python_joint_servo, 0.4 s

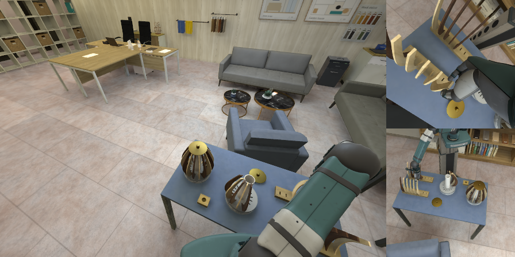R joints 56 56 78 46 153, 409 -511 1044, 53 -28 -80, -70 38 -60, 16, tips 15 25 124, 15 69 125, 6 43 74. Torso joints 861. Base. Camera 24 167 1820, 75 -4 -66, -6 -100 0
arm.servo_j([0.975, 0.984, 1.366, 0.796, 2.662])
arm.gripper.move(0.016)
arm.move_thumb(0.015, 0.025, 0.124)
arm.move_index(0.015, 0.069, 0.125)
arm.move_middle(0.006, 0.043, 0.074)
torso.move(0.861)
base.move(0.000, 0.000, 0.000)

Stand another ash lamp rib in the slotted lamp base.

arm.servo_j([0.973, 0.986, 1.364, 0.793, 2.663])
arm.gripper.move(0.012)
arm.move_thumb(0.015, 0.029, 0.124)
arm.move_index(0.015, 0.064, 0.125)
arm.move_middle(0.006, 0.044, 0.074)
